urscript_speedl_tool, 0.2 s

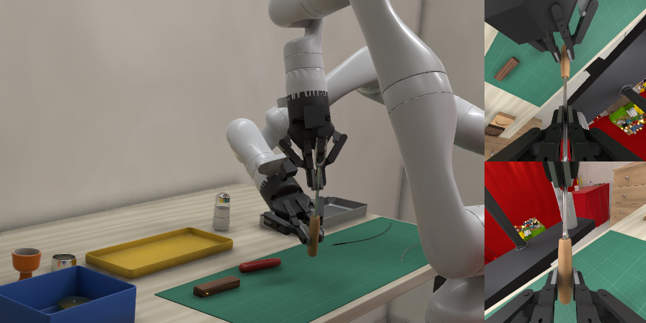R 158 403 1474, 42 40 -82, -91 25 -34, 18. L 153 282 1413, 17 94 -29, 98 -14 13, 5. Camera 501, 1 18 98, 100 -7 0

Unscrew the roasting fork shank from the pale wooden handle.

speedl(in_tool([0.000, 0.000, 0.000, 0.00, 0.00, 0.00]), a=5) # right
rq_move(255) # right
speedl(in_tool([-0.003, -0.029, 0.007, -1.20, 0.01, -1.21]), a=5) # left
rq_move(255) # left
